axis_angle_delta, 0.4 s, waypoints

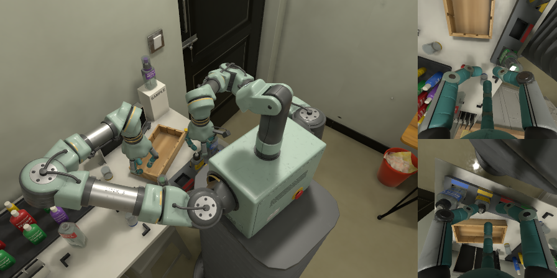R 295 13 1074, 0 0 -100, -2 100 0, 38, tips 0 -27 146, 23 12 147, -22 15 146. L 362 220 1088, 0 -1 -100, -47 -88 1, 24, tips 0 20 147, 17 -10 146, -17 -10 146. Base. Camera -264 428 1958, 50 -40 -77, -64 -77 -2

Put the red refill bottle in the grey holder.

right position: -1.4 -0.1 0.8; rotation: -0.43 0.87 0.24 0.3; gripper: 3.8; thumb: 0.0 0.0 0.0; index: 0.0 0.1 0.1; middle: -0.1 -0.1 0.0
left position: 0.0 0.0 0.0; gripper: 2.4; thumb: 0.0 0.0 0.0; index: 0.1 0.0 0.0; middle: -0.1 0.0 0.0
base: 0.0 0.0 0.0
